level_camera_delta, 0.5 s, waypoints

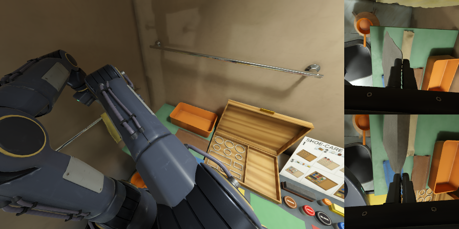R -133 357 316, 11 95 29, 34 -31 89, 3. L -316 356 422, 15 95 27, 47 -30 83, 2. Base. Head 15 45. Camera 736, 0 71 71, 100 0 0

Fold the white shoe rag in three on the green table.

R497507494495503502501 L497507494495502503501 B500500500 E501500
